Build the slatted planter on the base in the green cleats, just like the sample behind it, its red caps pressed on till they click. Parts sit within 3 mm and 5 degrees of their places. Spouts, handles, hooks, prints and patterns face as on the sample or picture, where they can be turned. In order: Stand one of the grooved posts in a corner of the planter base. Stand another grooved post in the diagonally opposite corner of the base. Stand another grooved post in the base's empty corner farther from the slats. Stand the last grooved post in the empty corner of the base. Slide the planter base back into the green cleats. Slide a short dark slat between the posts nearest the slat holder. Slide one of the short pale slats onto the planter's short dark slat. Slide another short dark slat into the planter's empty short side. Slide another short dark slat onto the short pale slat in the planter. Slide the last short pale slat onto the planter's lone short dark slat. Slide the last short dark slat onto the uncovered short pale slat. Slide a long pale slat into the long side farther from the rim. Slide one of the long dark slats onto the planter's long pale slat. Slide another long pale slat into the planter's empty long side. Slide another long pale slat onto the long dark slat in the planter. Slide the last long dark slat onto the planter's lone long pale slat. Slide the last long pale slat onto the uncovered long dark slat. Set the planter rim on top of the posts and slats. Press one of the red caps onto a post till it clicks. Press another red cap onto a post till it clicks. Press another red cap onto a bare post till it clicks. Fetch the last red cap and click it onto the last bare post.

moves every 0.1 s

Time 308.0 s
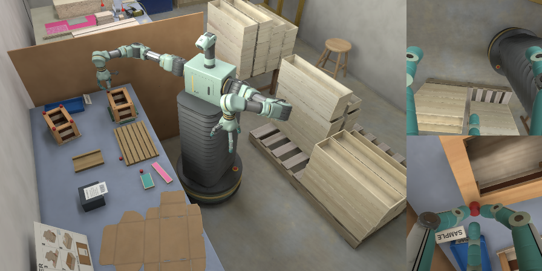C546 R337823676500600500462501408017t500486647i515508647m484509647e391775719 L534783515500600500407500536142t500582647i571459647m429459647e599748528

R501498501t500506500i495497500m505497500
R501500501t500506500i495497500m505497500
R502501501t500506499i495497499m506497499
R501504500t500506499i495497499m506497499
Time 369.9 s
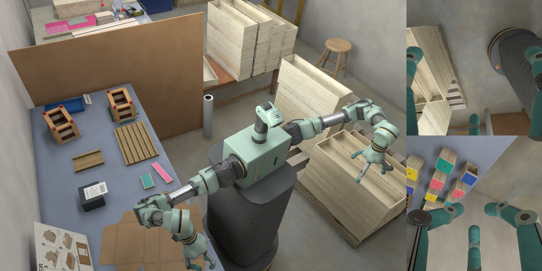C546 R503783357536591478584479550034t500475647i521512647m479512647e445776407 L690783464500600500434500425142t500582647i571459647m429459647e700748529

R491515490503508501500
R484528482505514501500
R480537476507518501500
R477543472508521501500
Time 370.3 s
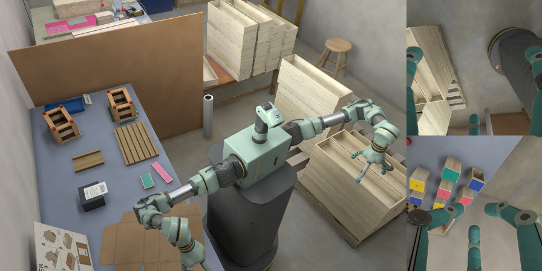C546 R499791351532592478590477537034t500475647i521512647m479512647e444777409 L690783464500600500434500425142t500582647i571459647m429459647e700748529

R476545470508522502500
R476546470508522502500
R476545470508522502500
R476545471508522502500e506502491
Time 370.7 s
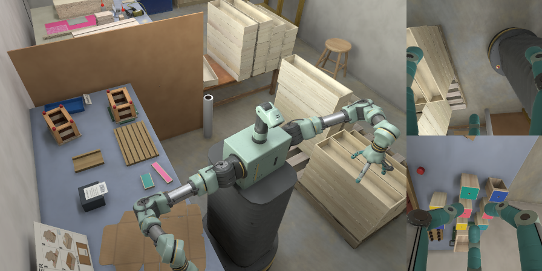C546 R491807341525595480597476510034t500475647i521512647m479512647e444778409 L690783464500600500434500425142t500582647i571459647m429459647e700748529

R476545471508522503500
R477545470508522505500
R477544470508522506500
R477545470508522507500
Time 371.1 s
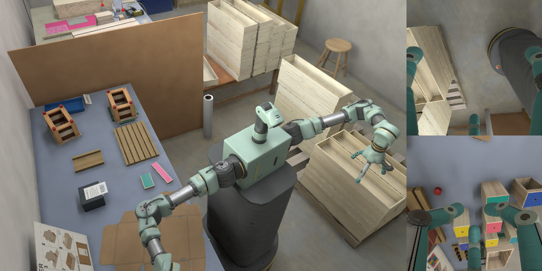C546 R482824330516598485597481482034t500475647i521512647m479512647e447777404 L690783464500600500434500425142t500582647i571459647m429459647e700748529

R477545470508521507500
R477545470508521507500
R477544470508521506500
R478540472507519506500
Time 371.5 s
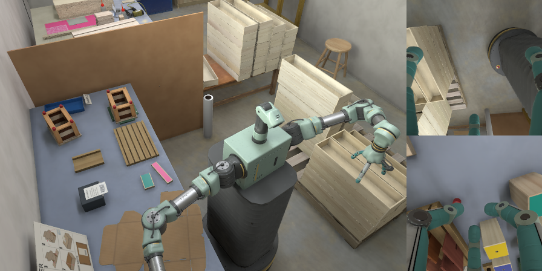C546 R474838321507599492591490460034t500475647i521512647m479512647e455775393 L690783464500600500434500425142t500582647i571459647m429459647e700748529

R481535476506517505500
R486525482504512504500 L500499502
R491516489503509503500
R495507495
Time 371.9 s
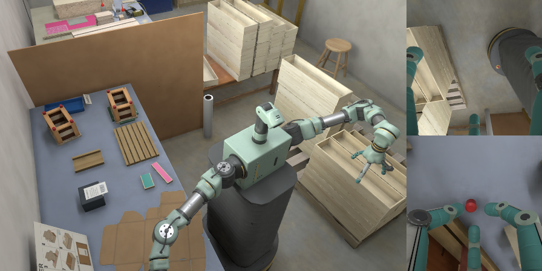C546 R468851313501600499582499442034t500475647i521512647m479512647e466776382 L690783464500600500434500425142t500582647i571459647m429459647e700748530

hold
hold
hold
hold
R499502502
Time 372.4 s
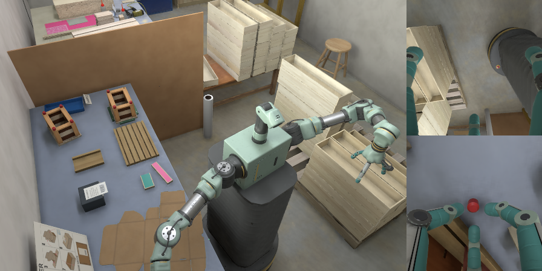C546 R467852312500600500581500441034t500475647i521512647m479512647e467776381 L690783464500600500434500425142t500582647i571459647m429459647e700748530

R499507502
R498512503
R500515502
R500513502
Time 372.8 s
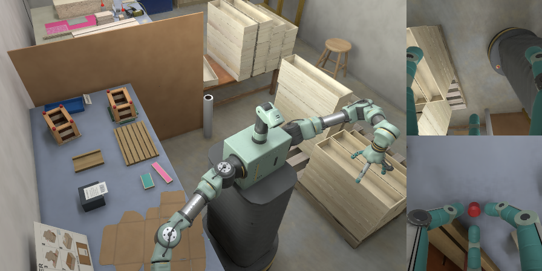C546 R466855313500600500581500441034t500475647i521512647m479512647e468778381 L690783464500600500434500425142t500582647i571459647m429459647e700748530

R500510501
R500504501
hold
hold
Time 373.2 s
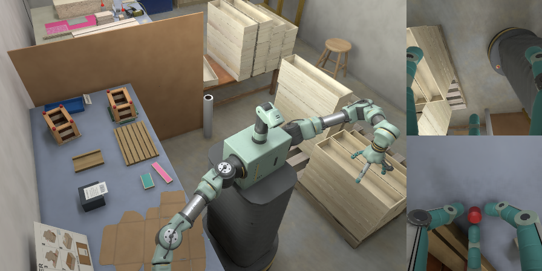C546 R466859313500600500581500441034t500475647i521512647m479512647e468779380 L690783464500600500434500425142t500582647i571459647m429459647e700748530

hold
hold
hold
R501498502
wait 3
Rt500508500i494496500m506496500
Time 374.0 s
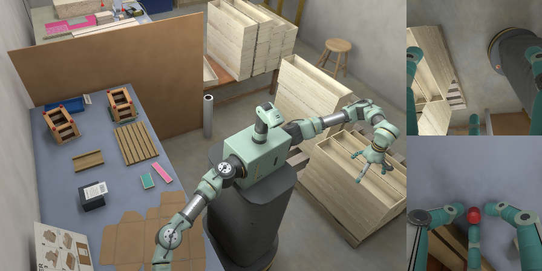C546 R467858313500600500581500441033t500475647i521512647m479512647e468779381 L690783464500600500434500425142t500582647i571459647m429459647e700748530

hold
hold
Rt500502500
hold
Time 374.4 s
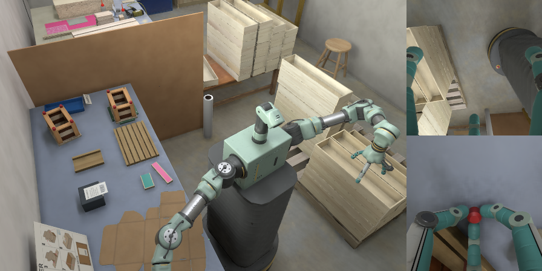C546 R467858313500600500581500441020t500483647i516509647m484509647e468779381 L690783464500600500434500425142t500582647i571459647m429459647e700748530

hold
Rm501500500
hold
hold
hold
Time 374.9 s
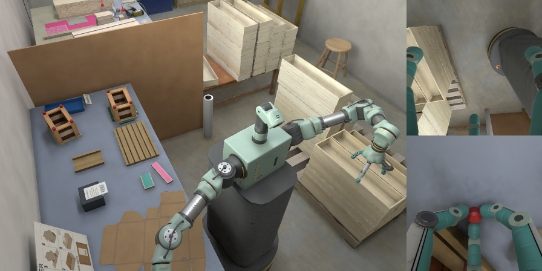C546 R467858313500600500581500441020t500482647i516509647m485509647e468779381 L690783464500600500434500425142t500582647i571459647m429459647e700748530

R500490501
R500480502500498500500m501499500
R499467506500492500500
R498458513500486500500
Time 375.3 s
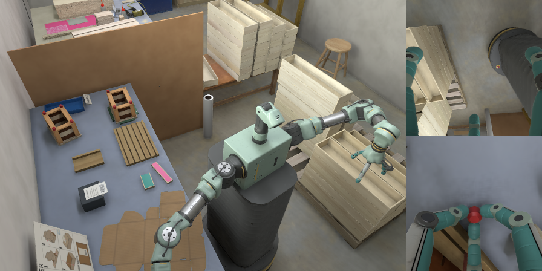C546 R467855313500600500581500442020t500482647i516509647m485509647e467777382 L690783464500600500434500425142t500582647i571459647m429459647e700748530

R496453522500481500500m501499499
R494452530500480500500
R493454535500479500500m502499498
R493454537500479500500
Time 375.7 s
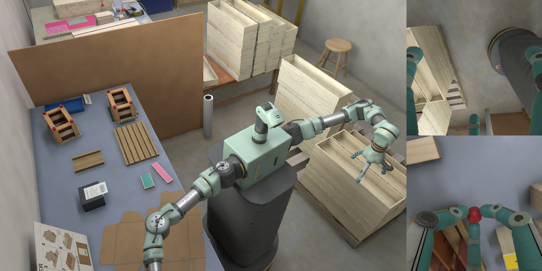C546 R465838322500600500593500463019t500482647i516509647m485508646e456774392 L690783464500600500434500425142t500582647i571459647m429459647e700748530

R493455536500479500500
R494456535501480500500t500501499
R494461531501482500500t500502499i498500499m501500500e487507518
R496467526501485500500i497501499m500500501
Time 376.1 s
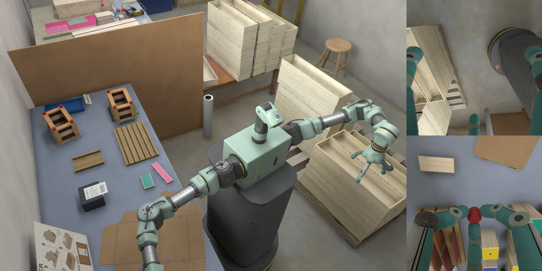C546 R463823333500600500599500487019t500483646i516508647m486509646e449776402 L690783464500600500434500425142t500582647i571459647m429459647e700748529

R497476519500489500500m500500502
R498483513500493500500i497500499m500500502
Rm501499501
Rt500499500i498498499m502498499
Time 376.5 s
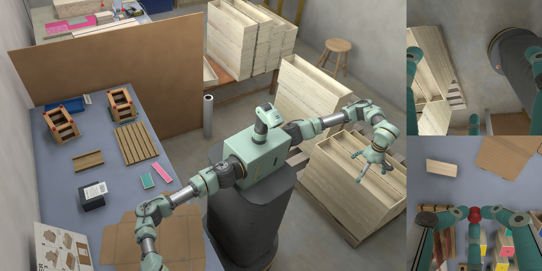C546 R462817338500600499600500497019t500484646i514510646m484509648e447777405 L690783464500600500434500425142t500582647i571459647m429459647e700748529

R500498502t500499501i499497500m503498498
Rt500499501i500496500m504498496
hold
hold
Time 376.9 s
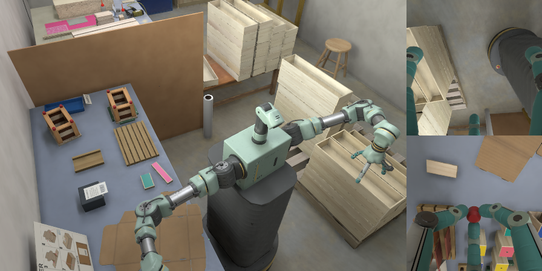C546 R462817339500600500600500497018t500481647i516507647m486508646e447777405 L690783464500600500434500425142t500582647i571459647m429459647e700748529

B496500494
B489500483
B480500468
B472501455
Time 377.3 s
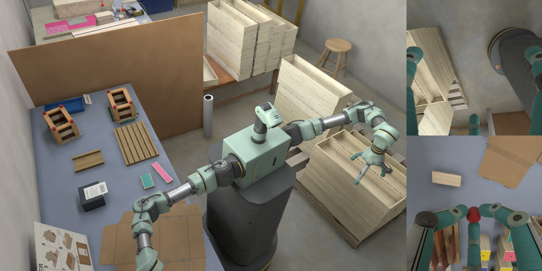C546 R457817343500600500600500494018t500481648i516506647m486508645e441777413 L689783462499600500432500427142t500582647i571459647m429459647e699748527

B465501444
B459502435
B454502427
B450503421
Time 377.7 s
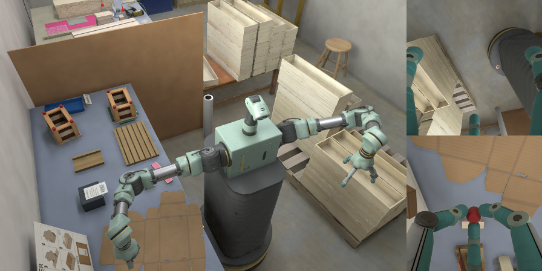C546 R422817380500600500597500476018t500481648i516506647m486508645e421777449 L672783454500600500420500440142t500582647i571459647m429459647e695748517

B448503417
B448504416
B448504417
B450503421
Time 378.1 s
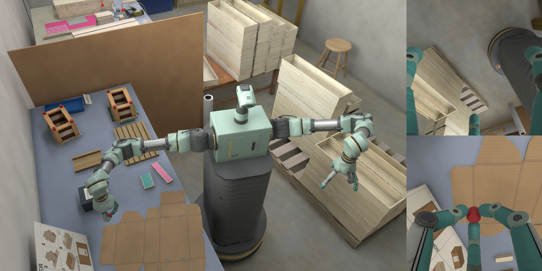C546 R390817434500600500589499454018t500481648i516506647m486508645e405777500 L650783449500600500408500460142t500582647i571459647m429459647e688748504

B454503426
B459502434
B465502444
B472501456
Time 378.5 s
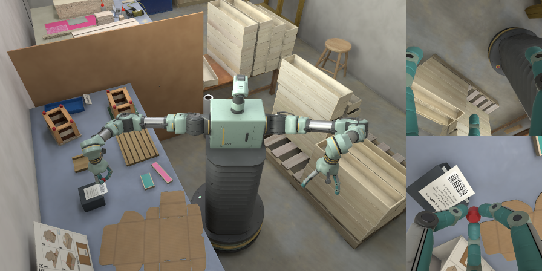C546 R376817477500600499580499440018t500481648i516506647m486508645e401777544 L634783448500600500403500476142t500582647i571459647m429459647e679748495

B481501468
B489500481
B495499491
R500499498501500500500 B495495490
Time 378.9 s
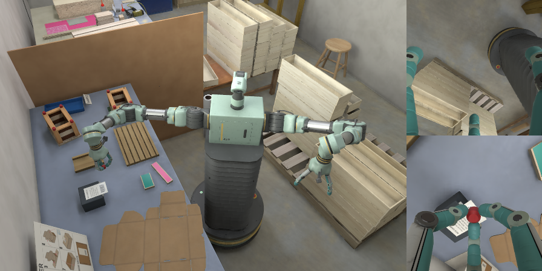C546 R371817499500600499575500434018t500481648i516506647m486508645e402777559 L627783448500600500401500484142t500582647i571459647m429459647e676748492

R500499500 B490490478
B482485463
B475481451
B469476441
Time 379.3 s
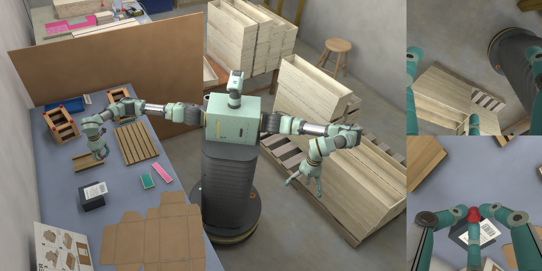C546 R365817514500600501570501429018t500481648i516506647m486508645e399777578 L616784446499600501400500491142t500582647i571459647m429459647e666748488

B464473431
B461470424
B459469419
B458468416
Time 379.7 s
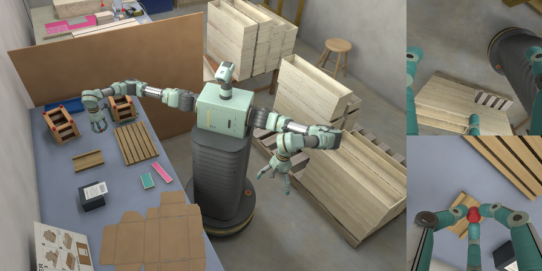C546 R352817567500600500555500417018t500481648i516506647m486508645e398777624 L586783452500600500401500510142t500582647i571459647m429459647e641748481

B457468415
B458469417
B460470422
B463473429
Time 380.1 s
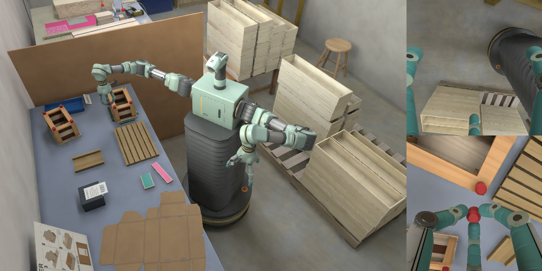C546 R351817637500600500532500405018t500481648i516506647m486508645e408777674 L548783466500600500407500536142t500582647i571459647m429459647e613748480

B468475437
B474479447
B480484459
B486489472
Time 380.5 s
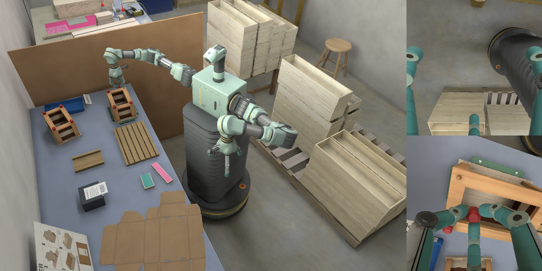C546 R358817675500600500518500402018t500481648i516506647m486508645e421777706 L529783478500600500412500548142t500582647i571459647m429459647e594748482

B493494486
hold
hold
hold
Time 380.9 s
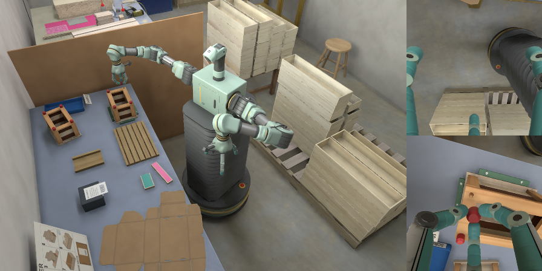C546 R361817684500600500515500401018t500481648i516506647m486508645e423777710 L524783481500600500414500551142t500582647i571459647m429459647e591748483

hold
hold
R503506506 L502498502
R504513509
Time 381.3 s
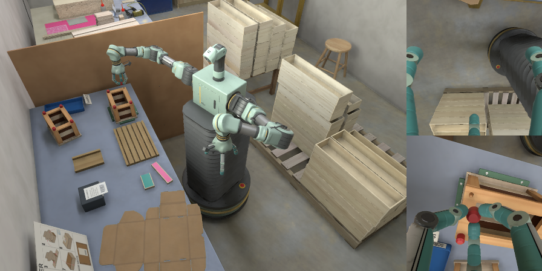C546 R361817684500600500515500401018t500481648i516506647m486508645e424777711 L524783481500600500414500552142t500582647i571459647m429459647e591748483

R505517511
R505514510
R504508506
hold
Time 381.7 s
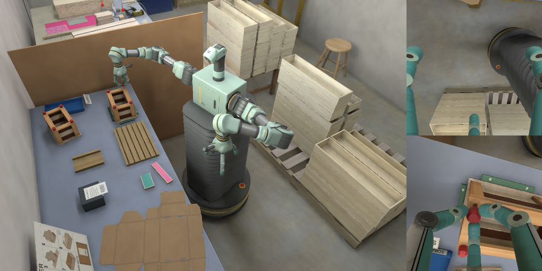C546 R363823688500600500515500401018t500481648i516506647m486508645e426779713 L524783481500600500414500552142t500582647i571459647m429459647e591748483

hold
R501498500
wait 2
R500498497507500497500
R500498495512500494500
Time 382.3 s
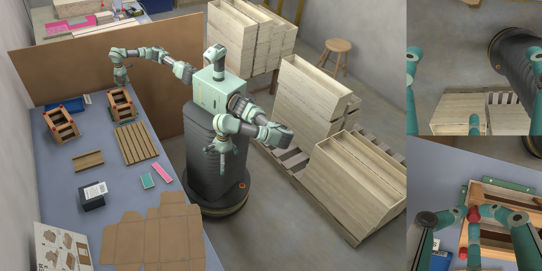C546 R363823688501600501515501401018t500481648i516506647m486508645e426779713 L525783481500600500414500552142t500582647i571459647m429459647e591748483

R500500494512500494500
R501503497507500496500
R502504500
R502505501 L502499501
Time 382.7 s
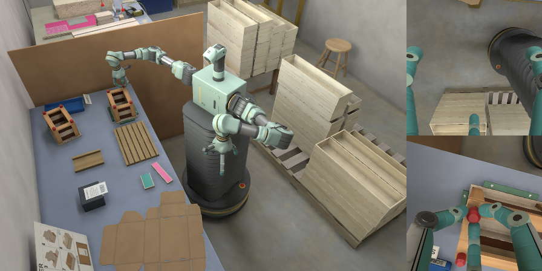C546 R362824687507599512515511402018t500481648i516506647m486508645e422776709 L524783481500600500414500552142t500582647i571459647m429459647e591748483

R502505501
R501505500
R501505500
R501504500
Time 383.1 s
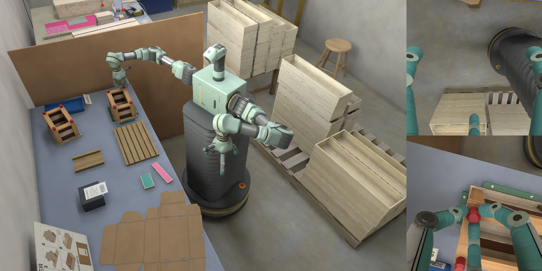C546 R362827687507599512515511402018t500481648i516506647m486508645e422777709 L525783481500600500414500551142t500582647i571459647m429459647e591748483

hold
R501500500
hold
R501499500
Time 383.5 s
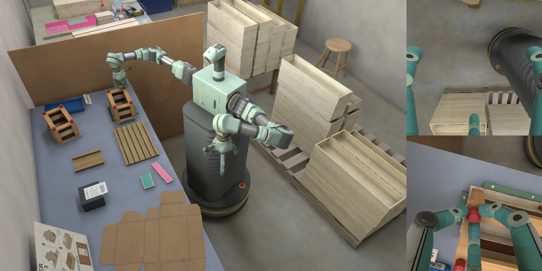C546 R362828687507599512515511402018t500481648i516506647m486508645e422777709 L525783481500600500414500552142t500582647i571459647m429459647e591748483

hold
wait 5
Rt500485499i510506499m491505498
Rt500487497i508505498
Rt500485499i508505498
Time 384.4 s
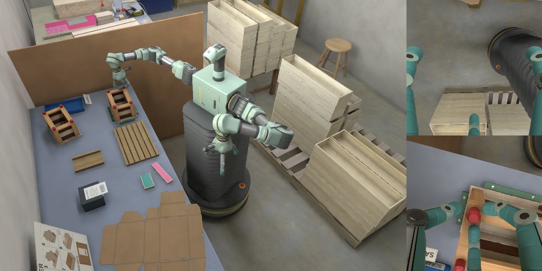C546 R362828687507599512515511402036t500470646i522510645m480511643e422777709 L524783481500600500414500552142t500582647i571459647m429459647e591748483

Rt500499500i505504500m493504502
Rt500504501i501502501m497502503
R501499500t500506501m499501503
Rt500504500i498501501
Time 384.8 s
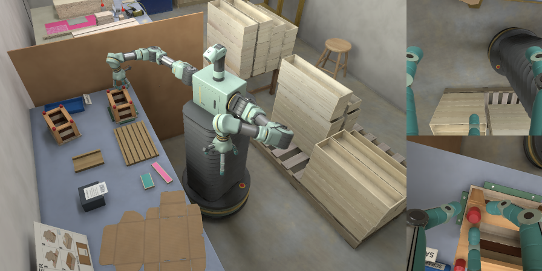C546 R362828687507599512515511402040t500472647i524513646m476514646e422777709 L524783481500600500414500552142t500582647i571459647m429459647e591748483

hold
hold
Rm501499500
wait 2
R502491502493500504500t500505500i496498500m504498500
R503484504488500507500
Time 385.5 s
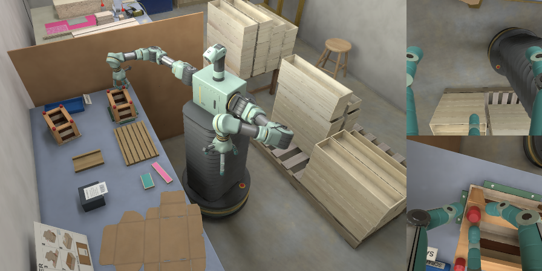C546 R362827687505600508515508401034t500475647i522513647m479512646e422777710 L524783481500600500414500552142t500582647i571459647m429459647e591748483

R503482504487500507500t500505500i496497500m504498500
R503487503t500505500i496497500m504498500
R502493500t500505500i496497500m504498500
R501496499t500505500i496498500m504498500
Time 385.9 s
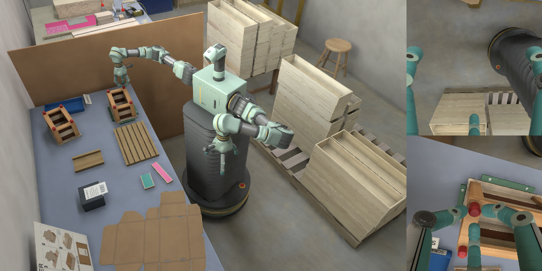C546 R363823687500600499515499401022t500482647i517510647m483510646e427778713 L525783481500600500414500551142t500582647i571459647m429459647e591748483

Rt500505500i495498500m504498500
R501498500t500505500i496498500m504498500
R501499501t500505500i496497500m504497500
R502501501t500505500i496497500m504497500
